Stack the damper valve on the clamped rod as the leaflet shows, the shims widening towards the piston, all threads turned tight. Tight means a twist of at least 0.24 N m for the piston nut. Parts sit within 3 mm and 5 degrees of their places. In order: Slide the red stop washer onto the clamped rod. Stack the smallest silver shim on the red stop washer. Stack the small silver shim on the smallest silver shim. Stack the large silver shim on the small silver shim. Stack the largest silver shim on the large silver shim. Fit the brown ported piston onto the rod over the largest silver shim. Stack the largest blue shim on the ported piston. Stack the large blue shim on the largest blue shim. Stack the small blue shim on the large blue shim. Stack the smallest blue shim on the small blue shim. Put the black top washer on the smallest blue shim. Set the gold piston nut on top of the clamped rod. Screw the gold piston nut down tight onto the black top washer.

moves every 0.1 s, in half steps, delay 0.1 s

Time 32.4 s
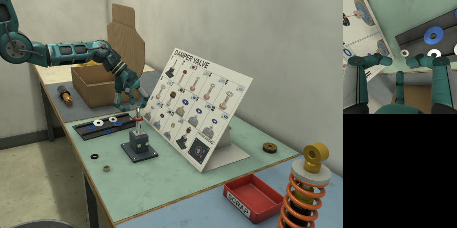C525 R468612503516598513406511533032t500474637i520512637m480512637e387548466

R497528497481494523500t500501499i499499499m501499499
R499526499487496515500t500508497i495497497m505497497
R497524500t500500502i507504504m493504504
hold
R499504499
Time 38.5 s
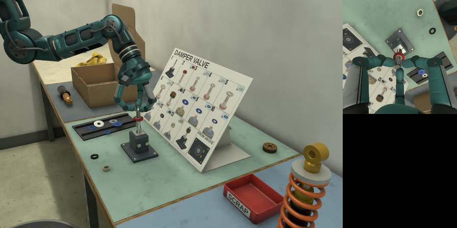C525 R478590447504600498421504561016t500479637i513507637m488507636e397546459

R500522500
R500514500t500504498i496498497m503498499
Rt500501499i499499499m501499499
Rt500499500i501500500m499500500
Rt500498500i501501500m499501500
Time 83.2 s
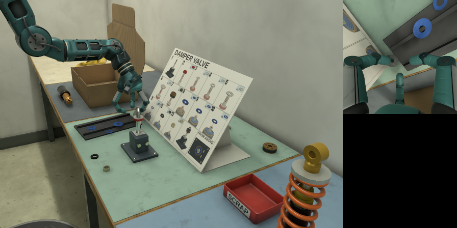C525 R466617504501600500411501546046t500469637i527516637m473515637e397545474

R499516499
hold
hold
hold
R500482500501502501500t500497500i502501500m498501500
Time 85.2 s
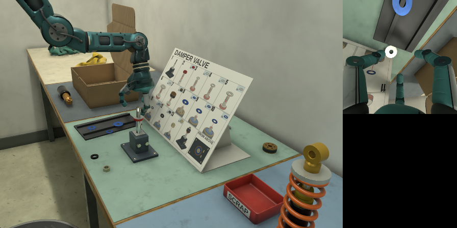C525 R471611508482595527448467579076t500454652i540523652m460523652e414537478

R501510499
R501522499
R500526500
R500520500
R500516500
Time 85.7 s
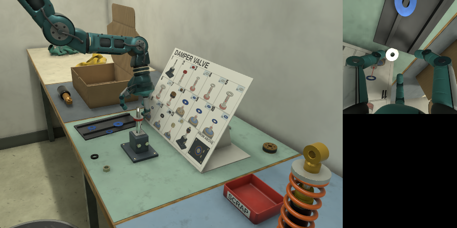C525 R471615508482595527448467579076t500454652i540523652m460523652e415537478

R500512500
R495506507
R492502515
R488500519
R485500519
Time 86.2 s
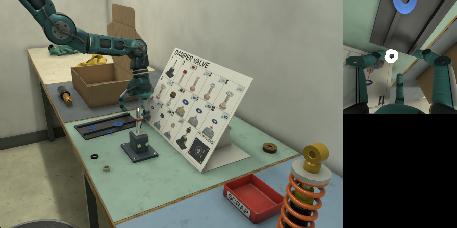C525 R470617510482595527448468579076t500454652i540523652m460523652e416536479

R485500519
R486500521
R486500521
R488500519
R488500516
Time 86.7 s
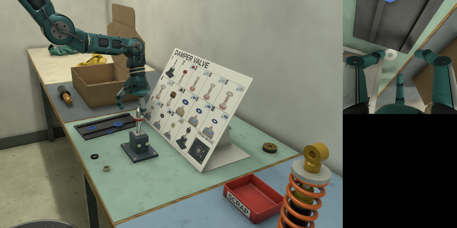C525 R467617515482595527448468579076t500454652i540523652m460523652e414536481

R488500516
R491500511
hold
hold
hold
R503500500
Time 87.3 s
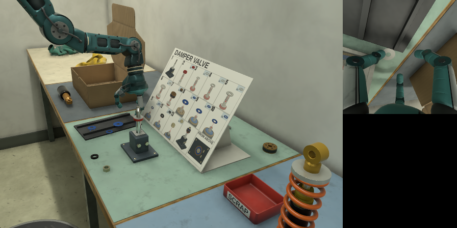C525 R465617518482595527448468579076t500454652i540523652m460523652e413537482

R504500502
R500500506
R492500512
R487500515
R485500516
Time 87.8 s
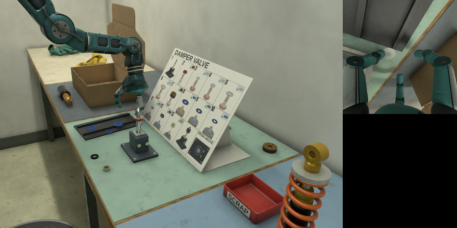C525 R464617520482595527448468579076t500454652i540523652m460523652e413536483

R485500516
R486500518
R486500518
R489500515
hold
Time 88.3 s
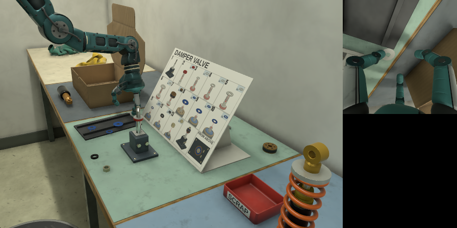C525 R461617524482595527448468579076t500454652i540523652m460523652e411537485

R497498503
hold
R500500500
hold
hold
R503498497t500503499i498499499m502499500
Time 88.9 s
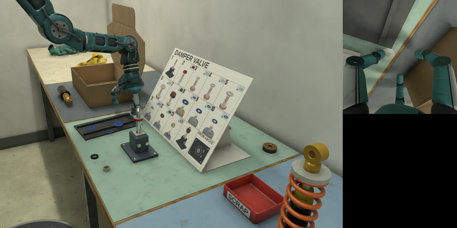C525 R460617525482595527448468579076t500454652i540523652m460523652e411537485

R505492493t500508493i493496492m507496493
R505476493497500500500t500511488i490494487m510494487
R503462494496500498500t500512486i489494486m511494486
R507462490488500492500t500510492i495497496m505497495
R512476484478500485500t500506499i492496499m507496500
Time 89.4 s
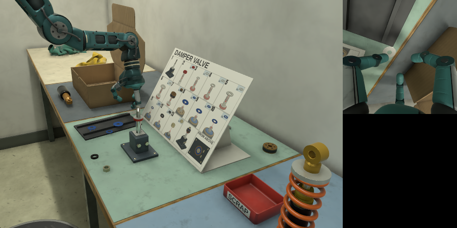C525 R461613523483595526448469579052t500465641i530517641m470517641e410537484

R511504485472500482500t500494505i500500498m500500498
R507528490472500482500t500496500i499500496m501499496
R504544496475502485500t500500496
R503546500481500488500t500505495i499499499m501499499
R501538501488500492500t500505497i493496496m507496496
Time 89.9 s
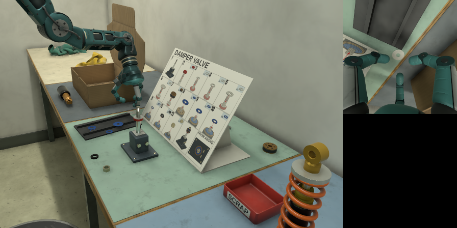C525 R464615520497600505446494584046t500467639i526515637m474515637e410535490

R500526500t500513494i481489488m519489488
R500512500t500501499i500500501m500500501
R499504499t500498501
Rm490506506
Ri505503502
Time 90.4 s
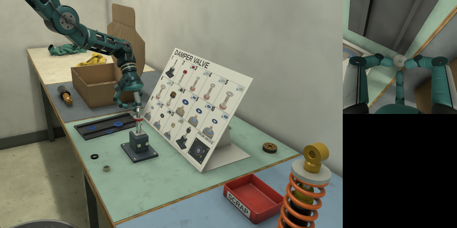C525 R464621520500600499445501584031t500474635i520511634m480511635e413532495

Rm498501500
hold
hold
hold
R500512500
R499522501503500500500
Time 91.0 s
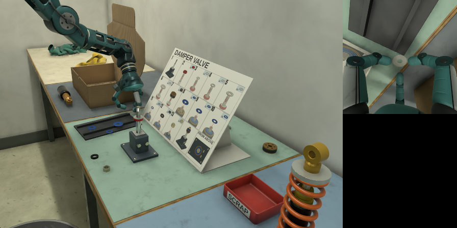C525 R464621520500600499445500584041t500471637i525514636m475514636e413532495

R499522501
R500516500
R500508500
hold
hold
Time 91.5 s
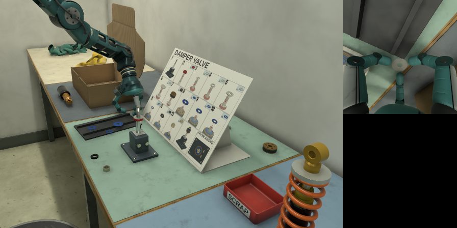C525 R464625520500600501445499584041t500471636i524514636m475514636e416528498

Rt500504500i498499500m502499500
Rt500506500i496498500m504498500
hold
Rt500504500i496498500m504498500
Ri496498500m504498500
Rt500502500i496498500m504498500
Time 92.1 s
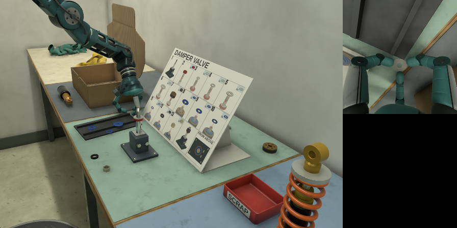C525 R464625520500600501445500584031t500477636i521512636m479512636e416528498

Rt500503500i496498500m504498500
Rt500500499i498499498m502499498
Rt500501498i495497497m505497497
hold
hold
hold
